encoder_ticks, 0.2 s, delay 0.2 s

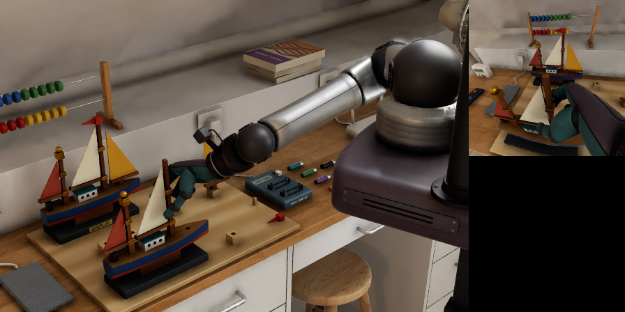R joints 62 106 62 117 9 -44 -53, 535 94 156, 25 60 -76, 93 -37 1, 26, tips 15 26 124, 24 67 126, 6 67 125, -10 41 64, -22 39 58. Torso joints 861. Base. Camera -260 1064 891, 48 -75 -45, -84 -54 -1
2753,3257,2758,3375,2155,1544,1449,26,15,26,124,24,67,126,6,67,125,-10,41,64,-22,39,58,861,0,0,2048

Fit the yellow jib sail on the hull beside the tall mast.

2869,3108,2751,3411,2252,1669,1411,19,15,30,124,24,65,125,6,66,125,-10,41,65,-21,39,59,861,0,0,2048
